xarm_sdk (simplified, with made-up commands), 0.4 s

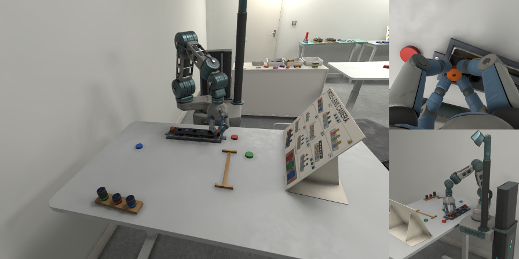R 329 79 51, 0 0 -100, -42 -91 0, 19, tips 0 -19 156, 19 0 156, 0 19 156, -19 0 157. Base. Camera 1165 189 568, -82 -23 -52, -23 97 -7
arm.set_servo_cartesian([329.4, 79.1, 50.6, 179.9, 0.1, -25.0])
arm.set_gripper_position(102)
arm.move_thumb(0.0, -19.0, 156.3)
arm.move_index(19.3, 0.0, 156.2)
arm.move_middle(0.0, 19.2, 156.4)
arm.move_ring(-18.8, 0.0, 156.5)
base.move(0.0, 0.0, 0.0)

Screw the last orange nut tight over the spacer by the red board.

arm.set_servo_cartesian([330.2, 79.6, 50.6, 180.2, 0.0, -27.1])
arm.set_gripper_position(22)
arm.move_thumb(0.0, -15.0, 154.8)
arm.move_index(13.3, -0.5, 153.7)
arm.move_middle(0.5, 12.1, 153.4)
arm.move_ring(-12.3, -1.0, 154.0)
